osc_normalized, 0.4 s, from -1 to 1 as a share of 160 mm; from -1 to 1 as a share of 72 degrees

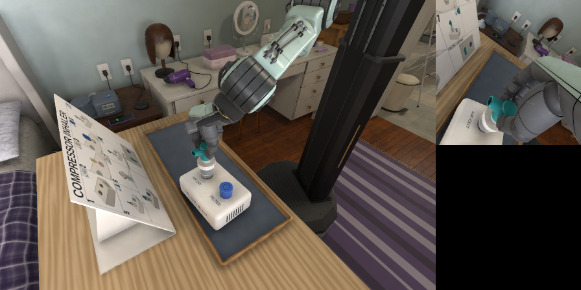R 609 378 183, 2 -2 -100, 29 -96 2, 23, tips 19 35 148, 30 76 150, 7 78 149, -13 51 68. Camera 659 808 574, -14 -74 -66, -98 19 0

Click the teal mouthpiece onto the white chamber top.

[-0.002, -0.004, -0.058, 0.000, 0.000, 0.000, 0.86, 0.000, 0.000, 0.000, 0.000, 0.000, 0.000, 0.000, 0.000, 0.000, 0.000, 0.000, 0.000]
